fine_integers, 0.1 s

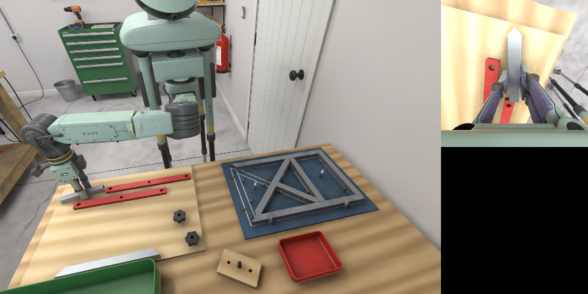R 523 -398 881, 0 0 -100, -99 -13 0, 19. Base. Camera 1090 -77 1428, -75 21 -63, 28 96 -2
52304,-39769,88082,-23659,20664,0,1924,0,0,0

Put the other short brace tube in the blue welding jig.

52304,-39769,89482,-23659,20664,-6,0,3,4,1
